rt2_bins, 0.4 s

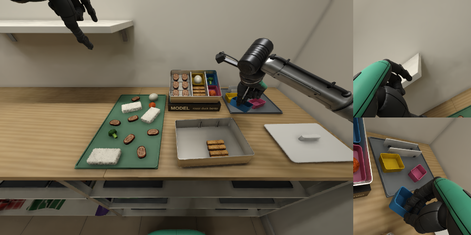R 553 -262 119, 1 0 -100, 67 -74 1, 0, tips 15 39 124, 24 53 125, 6 52 126, -10 41 60, -21 40 54. L 535 219 361, 57 -1 -82, -82 0 -57, 48, tips 15 -4 124, 15 -90 125, 6 -44 74, -10 -40 66, -22 -39 59. Base. Head 0 34. Camera 153 -1 400, 74 -1 -67, -1 -100 0

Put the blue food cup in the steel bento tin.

0 96 159 127 128 128 58 255 128 128 128 128 128 128 128 128 128 128 128 128 128 128 128 128 128 128 128 128 128 126 128 128 128 128 128 128 128 128 128 128 128 128 128 128 128 128 128 128 128 128
